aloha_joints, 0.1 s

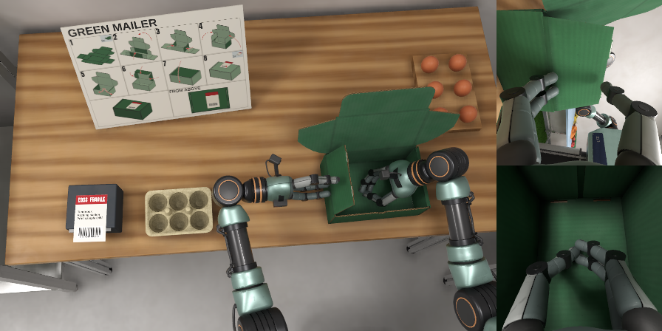R joints 40 -13 67 26 -100 14, 606 7 22, 1 59 -81, 100 0 2, 0, tips 0 -7 144, 12 2 146, -12 1 142. L joints 39 14 59 96 -99 98, 602 127 141, -1 -99 -11, 0 -11 99, 64, tips 0 41 145, 12 -40 146, -12 -40 146. Torso joints 620. Base. Camera 316 343 1322, 29 -3 -96, -11 -99 0
[0.684, 0.242, 1.033, 1.673, -1.720, 1.710, 0.51, 0.000, 0.041, 0.145, 0.012, -0.040, 0.146, -0.012, -0.040, 0.146, 0.695, -0.228, 1.163, 0.449, -1.741, 0.238, 0.00, 0.000, -0.007, 0.144, 0.012, 0.002, 0.146, -0.012, 0.001, 0.142, 0.620, 0.000, 0.000, 0.000]

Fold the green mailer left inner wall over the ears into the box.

[0.675, 0.234, 1.019, 1.619, -1.720, 1.669, 0.31, 0.000, 0.031, 0.144, 0.012, -0.033, 0.146, -0.012, -0.033, 0.146, 0.688, -0.227, 1.146, 0.450, -1.733, 0.238, 0.00, 0.000, -0.007, 0.144, 0.012, 0.002, 0.146, -0.012, 0.004, 0.146, 0.620, 0.000, 0.000, 0.000]
